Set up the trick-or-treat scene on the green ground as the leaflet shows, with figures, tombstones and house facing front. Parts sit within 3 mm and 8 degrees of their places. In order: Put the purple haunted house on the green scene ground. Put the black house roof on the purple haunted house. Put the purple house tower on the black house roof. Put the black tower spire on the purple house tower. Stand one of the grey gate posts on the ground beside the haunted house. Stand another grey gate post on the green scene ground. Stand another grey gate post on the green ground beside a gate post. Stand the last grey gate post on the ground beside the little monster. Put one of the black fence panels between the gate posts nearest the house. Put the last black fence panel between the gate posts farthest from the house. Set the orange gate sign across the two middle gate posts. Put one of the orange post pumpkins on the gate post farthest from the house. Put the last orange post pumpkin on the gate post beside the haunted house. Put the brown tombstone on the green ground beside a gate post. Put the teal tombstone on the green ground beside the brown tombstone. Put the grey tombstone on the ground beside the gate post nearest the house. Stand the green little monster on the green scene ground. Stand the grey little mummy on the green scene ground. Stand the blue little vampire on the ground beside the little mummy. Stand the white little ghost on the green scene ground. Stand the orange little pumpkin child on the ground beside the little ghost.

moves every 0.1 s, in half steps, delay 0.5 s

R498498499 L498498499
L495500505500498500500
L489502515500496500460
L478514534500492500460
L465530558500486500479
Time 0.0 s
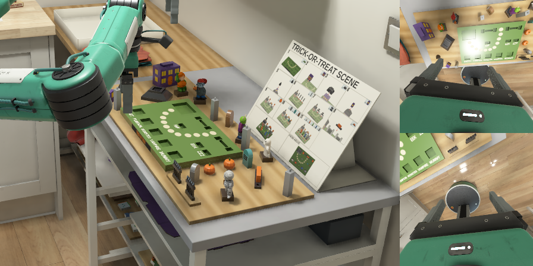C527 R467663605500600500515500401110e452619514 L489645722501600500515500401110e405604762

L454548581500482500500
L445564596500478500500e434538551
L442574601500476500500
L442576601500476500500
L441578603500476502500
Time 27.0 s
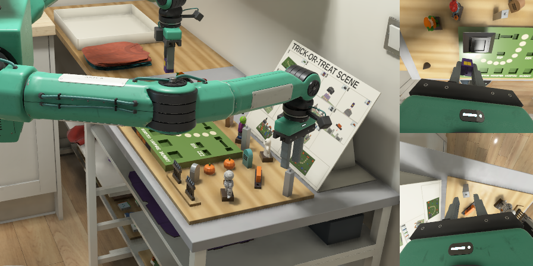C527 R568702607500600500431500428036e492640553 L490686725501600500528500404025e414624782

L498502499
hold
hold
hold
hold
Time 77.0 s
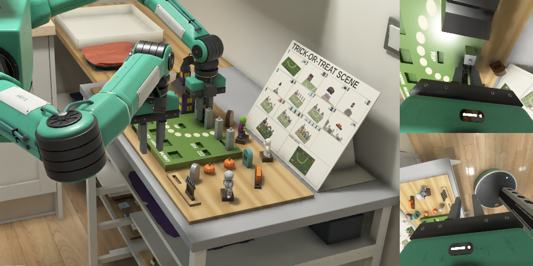C527 R484680577500600500408500460027e453630489 L516713697501600500591499540017e451625755

R539568542 L438408565500582500500e426480557
R523558525 L431418572500590502500e418492561
R509540510 L430442575500594502500e422508558
R500526502 L430468577500596502500e421520556
R500512500 L430490577500596502500e420528553
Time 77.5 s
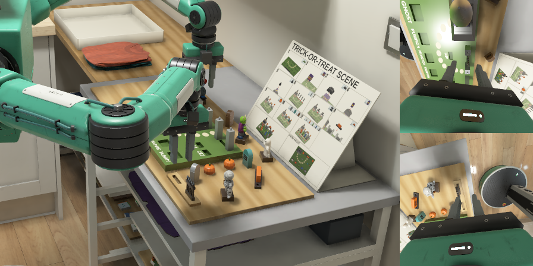C527 R502696594500600500408500461027e471633505 L511688702501600500598499519048e443614759

L430498575500594502500e417534549
L432508574500594502500e422540542
L433518572500592500500e419544538
L443534559500578500500e431542529
R498498499 L456544546502558500500e448538521
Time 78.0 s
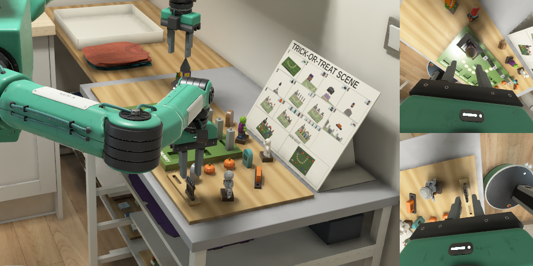C527 R506708599500600500408500460027e477639512 L494673722501600500580499440048e421613776

L475540525502534500500e472524511
L488526509500516500500
L496512501500506502500
hold
hold
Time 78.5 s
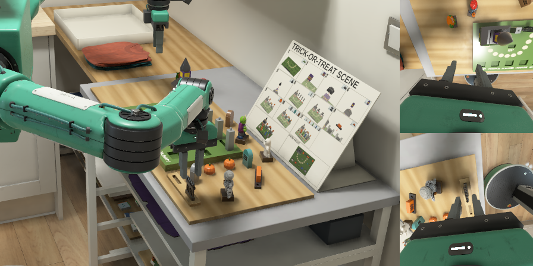C527 R506708599501600500408500460027e477640512 L478679740502600500514500401048e398623787

L498498499
hold
hold
L499498496
hold
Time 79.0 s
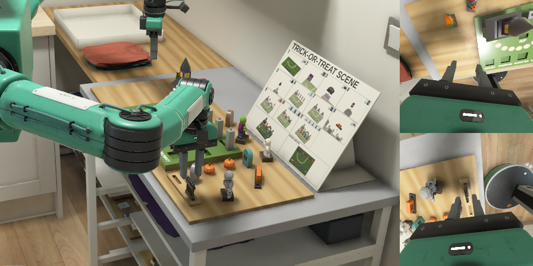C527 R506708599500600500408500460027e477639512 L475684743501600500502500400048e394627789

L499498496
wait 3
R498502499
R499506496
R499520496
R499534496500502500500
R498546499
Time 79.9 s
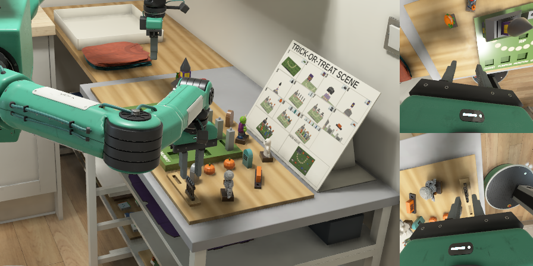C527 R506708599500600500408500460027e477639512 L476684742501600500502500400048e394627789

R498548499500500500500e507516511
R498540499
R500524498
R498512499
R498504499
